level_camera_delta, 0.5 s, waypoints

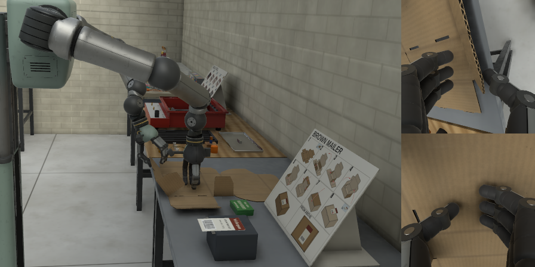R 4 597 1649, 1 100 1, -18 0 98, 26, tips 0 -21 142, 23 23 144, 0 23 144, -23 23 145. L -143 575 1828, 41 90 -10, -88 43 20, 39, tips 0 29 145, 23 -28 146, 0 -28 146, -23 -28 146. Base. Camera 1415, 1 24 97, 100 -5 0

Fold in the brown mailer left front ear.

R497519493497500501513t500492503i500505503m500505502r500505502 L555486498500540501501t500500500i500500500m500499500r500500500 B500500500
